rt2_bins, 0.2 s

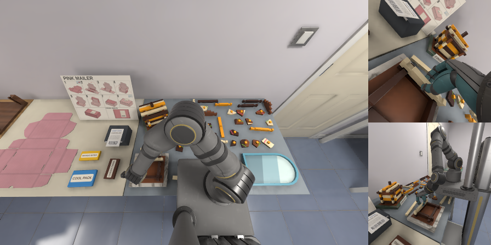R 196 353 65, 1 -2 -100, 100 6 1, 10, tips 13 29 105, 18 51 105, 3 50 106. Base. Head 0 58. Camera 8 160 745, 53 0 -85, 0 -100 0

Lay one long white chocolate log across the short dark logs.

0 127 128 126 128 128 128 255 128 128 128 128 128 128 128 128 128 128 128 128 128 128
